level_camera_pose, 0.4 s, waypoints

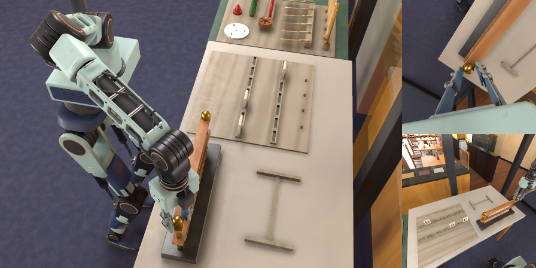R -58 939 495, 0 100 0, 76 0 65, 38. Base. Camera 1145, 0 77 63, 100 0 0
R486735374500600500576500565038 B500500500

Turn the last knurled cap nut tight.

R486735374500600500497500600038
